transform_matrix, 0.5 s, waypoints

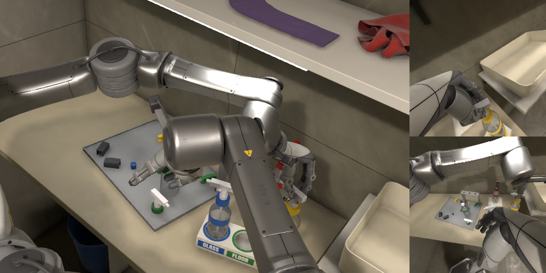R 381 -133 395, -36 54 -76, 92 6 -39, 71, tips 11 7 134, 25 95 135, 6 94 135, -11 96 132. L 696 -270 279, 3 -24 -97, -100 8 -4, 11, tips 16 -35 134, 26 -62 135, 8 -62 135, -12 -47 60. Base. Camera 29 -606 976, 55 55 -63, 76 -65 10
right matrix: 0.170 0.919 -0.355 0.381 0.837 0.056 0.545 -0.133 0.521 -0.390 -0.760 0.395; gripper: 0.071; thumb: 0.011 0.007 0.134; index: 0.025 0.095 0.135; middle: 0.006 0.094 0.135; ring: -0.011 0.096 0.132
left matrix: -0.085 -0.996 0.025 0.696 -0.968 0.077 -0.239 -0.270 0.236 -0.045 -0.971 0.279; gripper: 0.011; thumb: 0.016 -0.035 0.134; index: 0.026 -0.062 0.135; middle: 0.008 -0.062 0.135; ring: -0.012 -0.047 0.060
base: 0.000 0.000 0.000

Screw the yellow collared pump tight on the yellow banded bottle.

right matrix: 0.169 0.919 -0.355 0.381 0.838 0.056 0.543 -0.130 0.519 -0.390 -0.761 0.395; gripper: 0.072; index: 0.025 0.095 0.136
left matrix: -0.085 -0.996 0.025 0.697 -0.968 0.076 -0.238 -0.267 0.236 -0.044 -0.971 0.279; gripper: 0.000; thumb: 0.009 -0.056 0.127; index: 0.024 -0.052 0.132; middle: 0.007 -0.053 0.132
